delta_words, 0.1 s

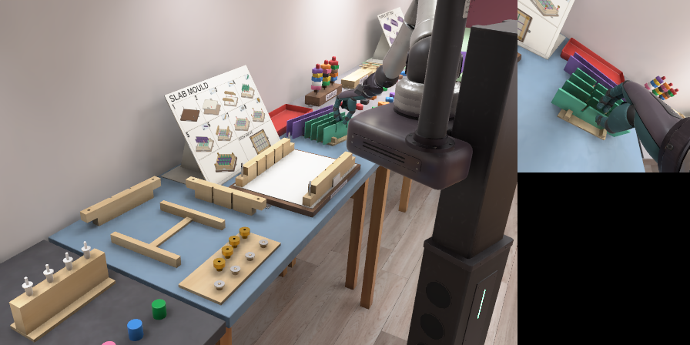R 301 594 1668, -12 98 13, -69 -18 70, 11, tips 15 34 125, 24 60 125, 7 60 125, -10 40 66, -21 39 59. Base. Camera 1524, 0 44 90, 100 -1 0

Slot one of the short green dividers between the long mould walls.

R down 10 tipaway 0 close 1t500500500i500500500m500500500r500499500l500500500 B500500500
